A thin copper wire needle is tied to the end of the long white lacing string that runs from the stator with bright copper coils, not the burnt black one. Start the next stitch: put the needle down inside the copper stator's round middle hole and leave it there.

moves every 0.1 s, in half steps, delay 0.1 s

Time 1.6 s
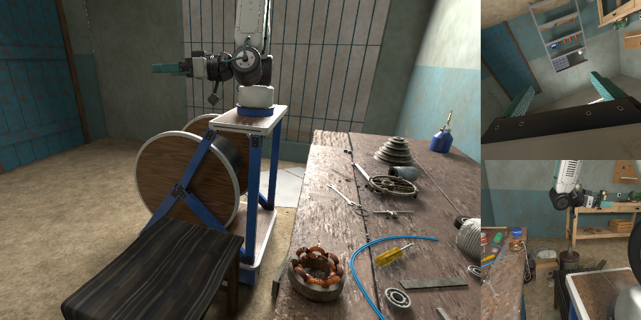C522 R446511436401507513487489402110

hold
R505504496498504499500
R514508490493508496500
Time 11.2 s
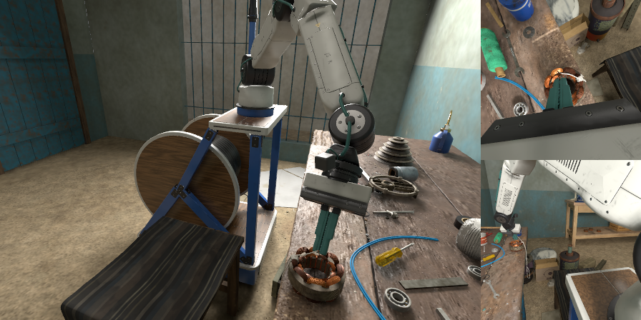C522 R536581337471582450414500551001

R498538501
R500534500
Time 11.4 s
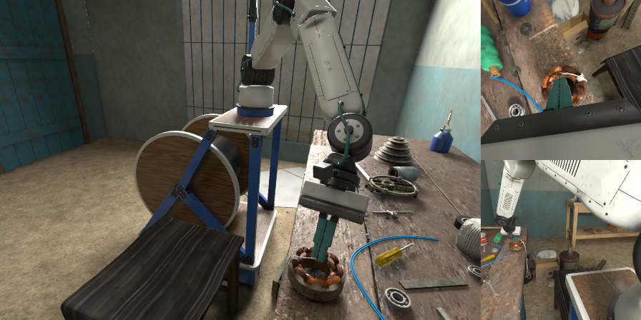C522 R536585337471582451414500551001

R500524500
R500512500500500500512
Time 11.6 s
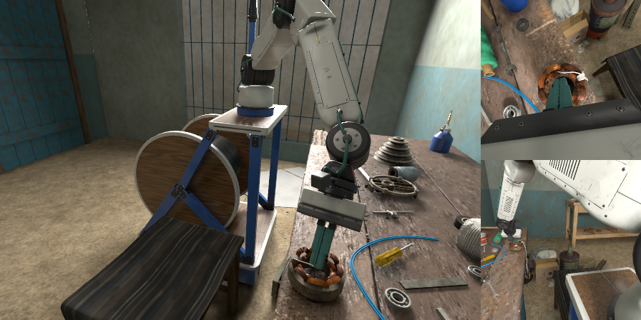C522 R536589337471582451414500551001

R500504500
hold
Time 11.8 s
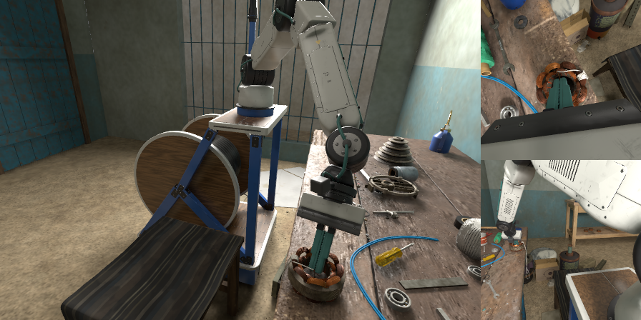C522 R536591337471582451414500551001

hold
hold
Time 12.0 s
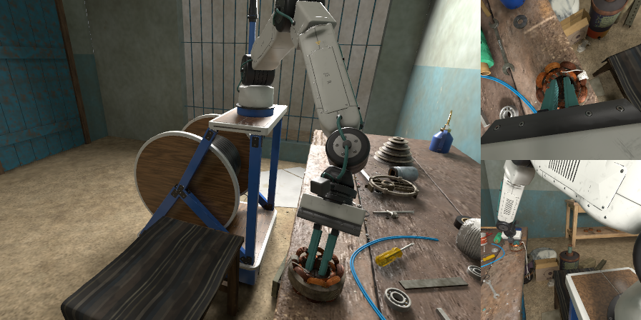C522 R536591337471582451414500551013

hold
hold
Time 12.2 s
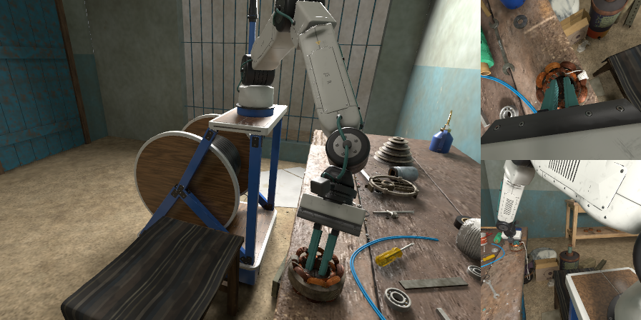C522 R536591337471582451414500551013

hold
R501484504
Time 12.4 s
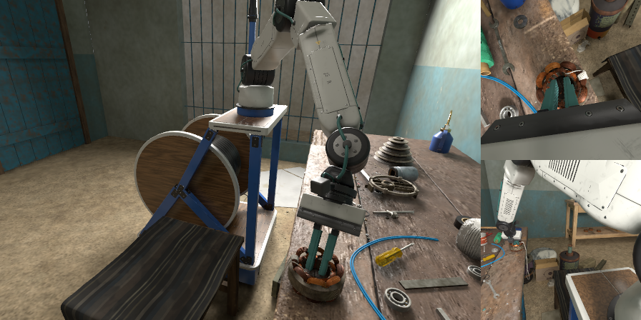C522 R536591337471582451414500551013

R503464510502500499540
R502436520505500496540
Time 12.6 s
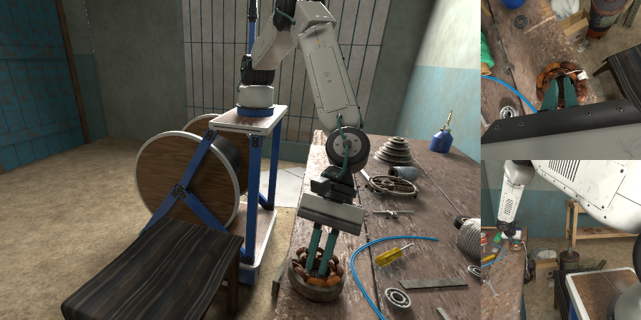C522 R536588338471582451414500551013

R500416531511500495540
R497406542516500491540
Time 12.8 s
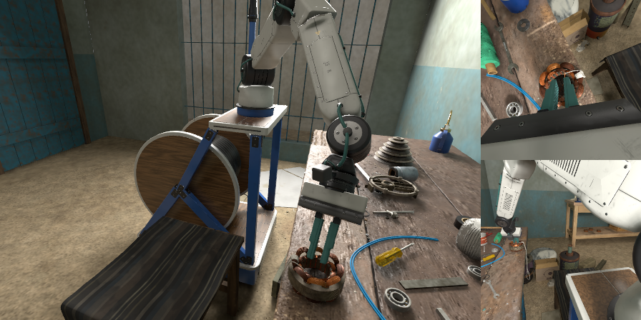C522 R536583340471583452414500551013

R496412551520500488521
R496422551518500489500
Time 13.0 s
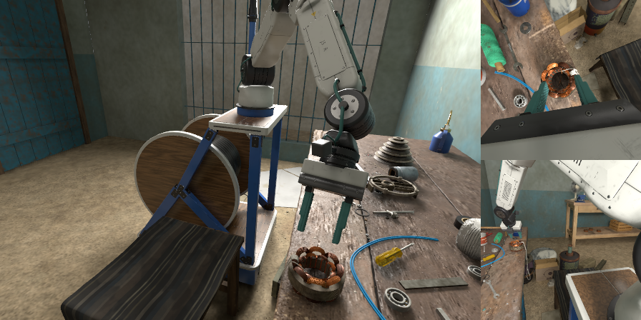C522 R536573344474586457414500551053

R496440545516500491500
R497460534511500495500
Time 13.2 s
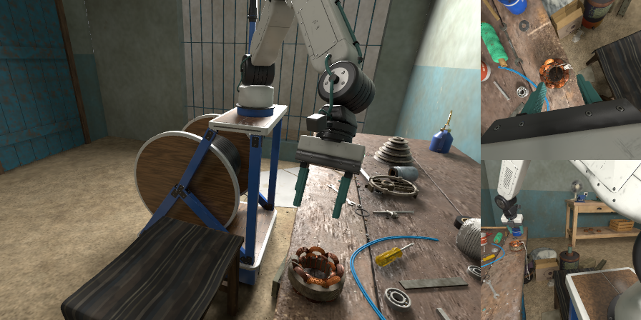C522 R536564350478590462414500551060

R498476521507500496500
R501488510
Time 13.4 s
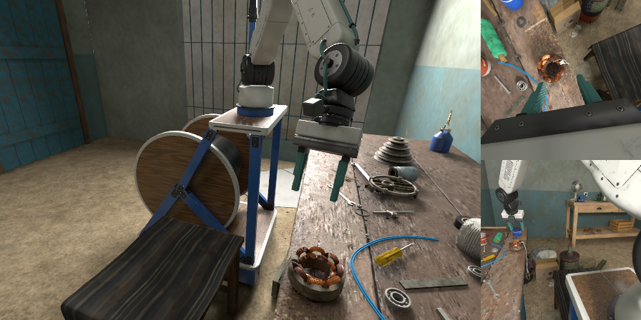C522 R535559354480592466414500551060

hold
R500500500
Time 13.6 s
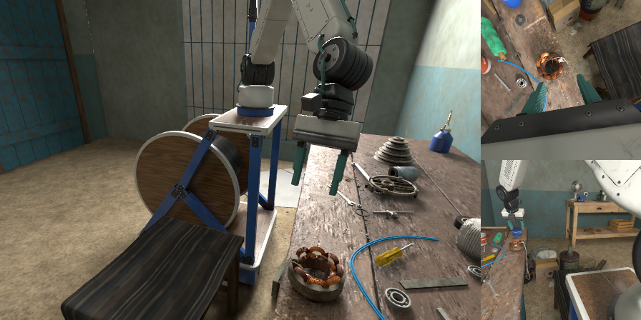C522 R535558355481593468414500551060

hold
hold
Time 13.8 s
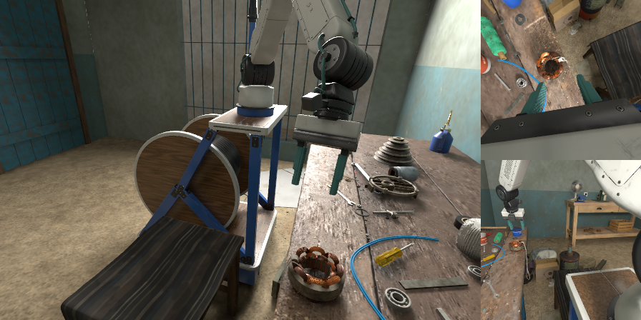C522 R535558355481593468414500551060

hold
hold
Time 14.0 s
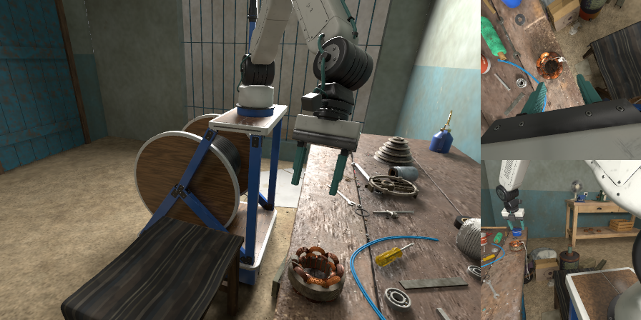C522 R535558355481593468414500551060

hold
hold
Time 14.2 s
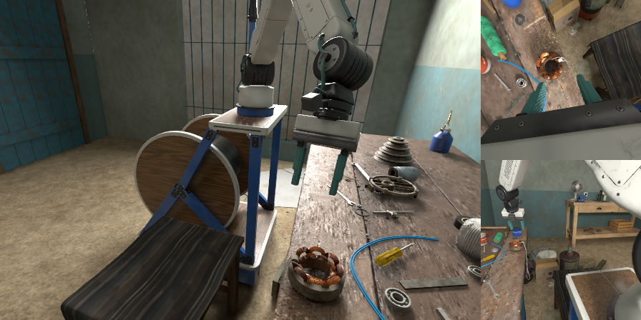C522 R535558355481593468414500551060

hold
hold
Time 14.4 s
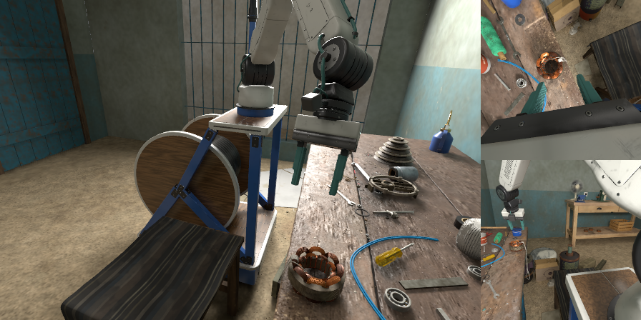C522 R535558355481593468414500551060

done
